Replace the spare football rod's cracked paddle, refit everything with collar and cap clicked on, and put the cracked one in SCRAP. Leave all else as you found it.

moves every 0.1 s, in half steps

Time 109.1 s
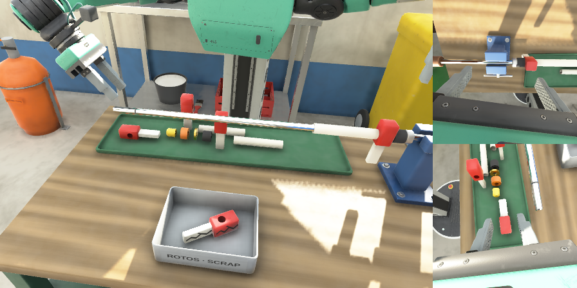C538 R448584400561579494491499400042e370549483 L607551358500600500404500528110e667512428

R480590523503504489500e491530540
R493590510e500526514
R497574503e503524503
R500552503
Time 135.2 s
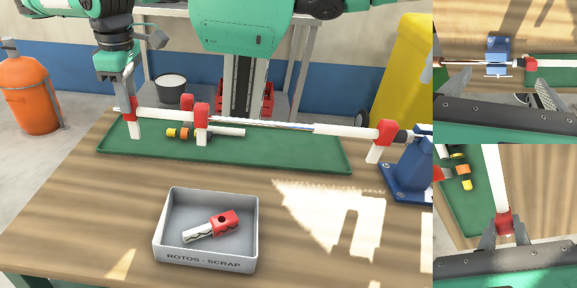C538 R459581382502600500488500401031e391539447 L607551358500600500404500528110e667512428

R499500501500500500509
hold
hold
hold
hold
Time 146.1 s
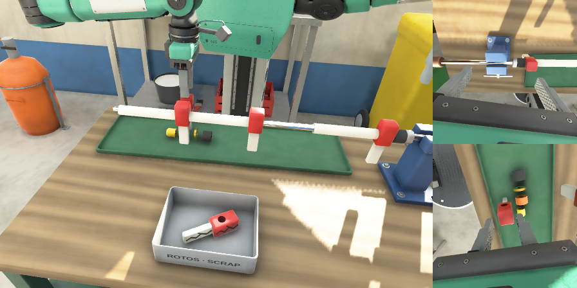C538 R487586411500600500488500401039e398542439 L607551357500600500404500528110e667513427

R500530500
R499534499
R499530499
R499518501
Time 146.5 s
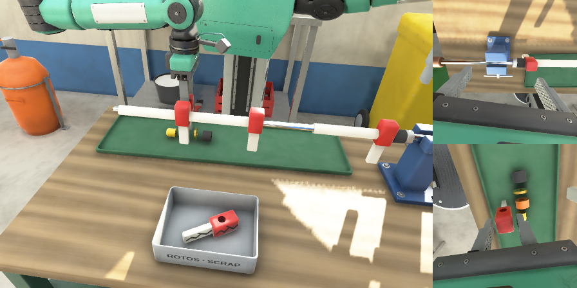C538 R487593411500600500488500401039e398546440 L607551357500600500404500528110e667513427

hold
hold
R499498504499500501461
hold
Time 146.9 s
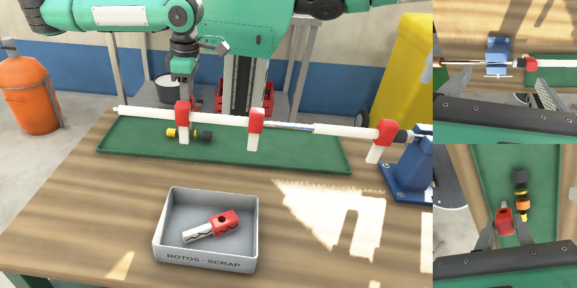C538 R487594411500600500488500401027e398546440 L607551357500600500404500528110e667513427

R499498501500500500500
hold
hold
hold
R493476501
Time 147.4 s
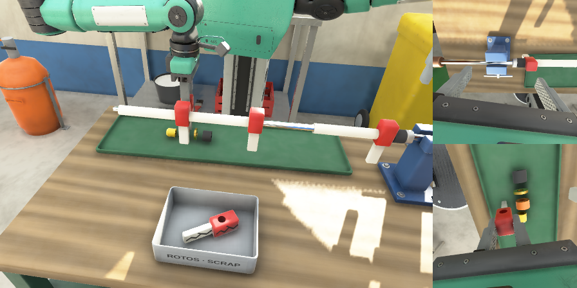C538 R487594411500600500488500401027e398546440 L607551357500600500404500528110e667513427

R484458499
R460460489
R434472479
R410480471
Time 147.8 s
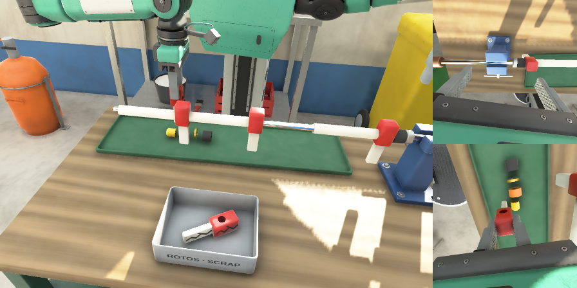C538 R478586408500600500488500401027e393542444 L607551357500600500404500528110e667513427

R400484470
R397484467
R400482464
R403484459
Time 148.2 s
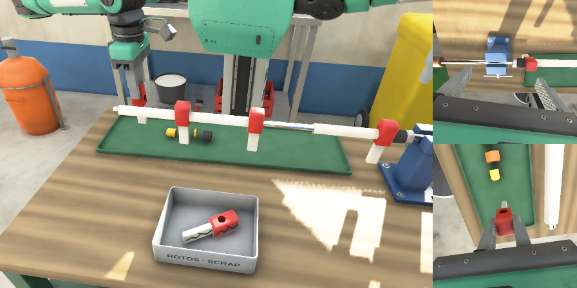C538 R456583400500600500488500401027e383541457 L607551357500600500404500528110e667513427

R410486452
R435488440
R466492435
R500496452
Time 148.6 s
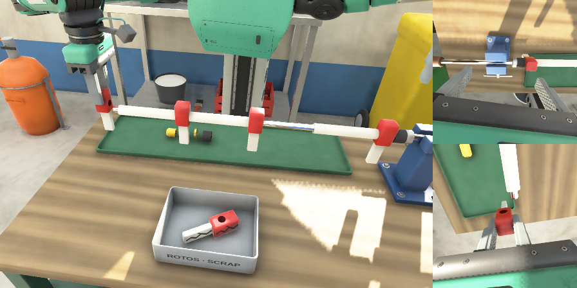C538 R441581388500600500488500401027e382540458 L607551358500600500404500528110e667513427

R521496473
R518496490
hold
hold
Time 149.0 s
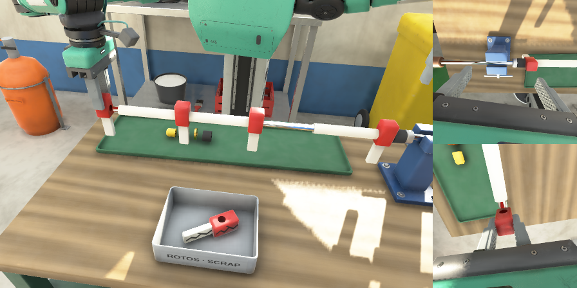C538 R444581384500600500488500401027e384540454 L607551357500600500404500528110e667513427

hold
R511500500499500499500
R527502499499500496500
R540500497e517494477
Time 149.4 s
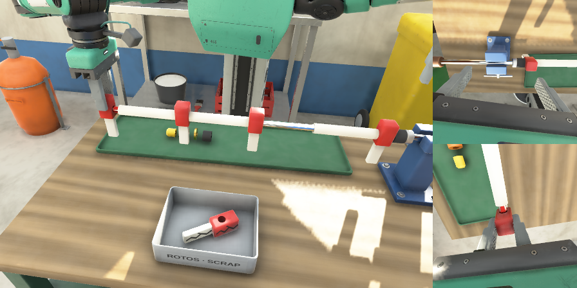C538 R447581383501600499488499401027e385541453 L607551357500600500404500528110e667513427

R545498497e523494472 Le496490499
R551498497
R550498499
R531500500
